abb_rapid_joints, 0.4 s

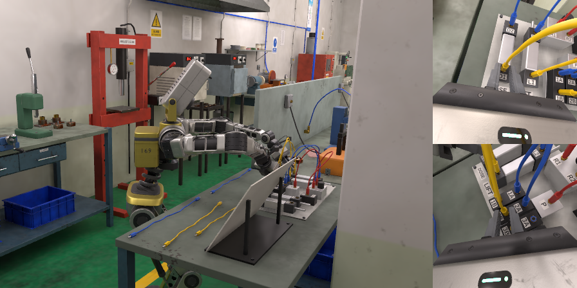R joints 106 39 -117 107 66 -32 45, 539 -69 74, 54 45 -71, 64 -77 0, 20. L joints 87 28 -93 70 82 -41 10, 670 81 74, 58 -41 -71, -58 -82 0, 20. Torso joints 354. Base. Camera 10 -1972 672, 12 97 -22, 99 -12 4
T_ROB_R: MoveAbsJ [106.0,39.2,-117.2,106.5,66.1,-32.1,44.6], vmax, fine, tool0;
T_ROB_R: g_MoveTo 19.7;
T_ROB_L: MoveAbsJ [87.3,27.8,-92.7,69.5,82.3,-40.7,10.0], vmax, fine, tool0;
T_ROB_L: g_MoveTo 19.7;
Set_torso [354.3];
Set_base [0.0,0.0,0.0];

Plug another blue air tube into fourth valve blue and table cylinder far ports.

T_ROB_R: MoveAbsJ [112.6,42.6,-118.5,112.6,73.4,-36.8,41.3], vmax, fine, tool0;
T_ROB_L: MoveAbsJ [92.4,33.4,-95.2,77.6,84.5,-44.6,9.3], vmax, fine, tool0;
Set_torso [355.3];
